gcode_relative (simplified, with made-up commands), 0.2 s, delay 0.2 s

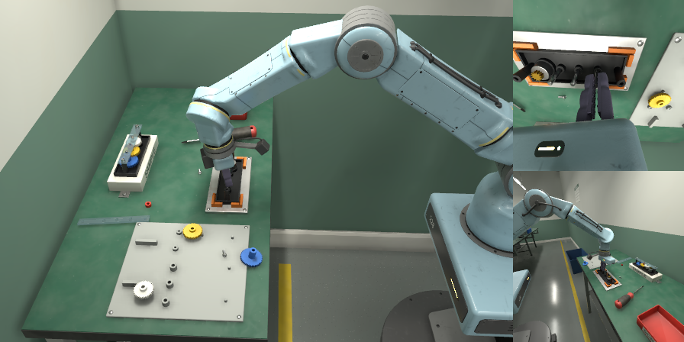R 653 -90 44, -14 -3 -99, -26 97 1, 4. Base. Camera 555 698 741, 3 -76 -65, -100 -4 0

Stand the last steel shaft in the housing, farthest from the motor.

G91 G1 X0.0 Y0.1 Z0.0 A-0.3 B0.0 C0.0 S14.5
